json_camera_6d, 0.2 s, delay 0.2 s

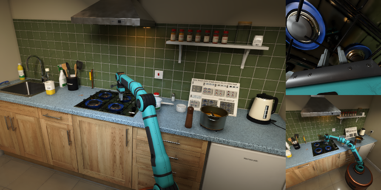R -217 35 1791, -3 93 36, -45 -34 83, 27. Base. Camera 720, 3 -93 -36
{"arm": {"position": [-0.217, 0.035, 1.791], "rotation": [-0.893, 0.135, -0.429, -0.448, -0.336, 0.828], "gripper": 0.027}, "base": [0.000, 0.000, 0.000]}

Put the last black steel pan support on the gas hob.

{"arm": {"position": [-0.217, 0.047, 1.795], "rotation": [-0.893, 0.135, -0.429, -0.448, -0.333, 0.829], "gripper": 0.000}, "base": [0.000, 0.000, 0.000]}
